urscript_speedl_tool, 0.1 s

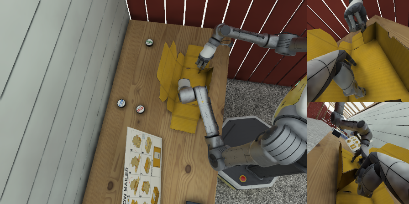R 191 1326 668, -25 91 -33, -55 -42 -72, 0, tips 22 48 87, 19 51 134, 7 47 80, -10 43 72. L 91 1371 545, -1 100 -1, 4 -1 -100, 53, tips 11 -6 134, 13 -105 134, 7 -47 79, -11 -43 70. Base. Camera 1388, -7 94 33, 100 7 0

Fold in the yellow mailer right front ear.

speedl(in_tool([0.093, 0.043, 0.041, 0.02, 0.27, -0.60]), a=5) # right
rq_move(255) # right
set_thumb([0.000, 0.000, 0.000]) # right
set_index([-0.005, 0.014, 0.002]) # right
set_middle([0.000, 0.000, 0.000]) # right
set_ring([0.000, 0.000, 0.000]) # right
speedl(in_tool([0.000, 0.000, 0.000, 0.00, 0.00, 0.00]), a=5) # left
rq_move(120) # left
set_thumb([0.000, 0.000, 0.000]) # left
set_index([0.000, 0.000, 0.000]) # left
set_middle([0.000, 0.000, 0.000]) # left
set_ring([0.000, 0.000, 0.000]) # left
set_base([0.000, 0.000, 0.00])
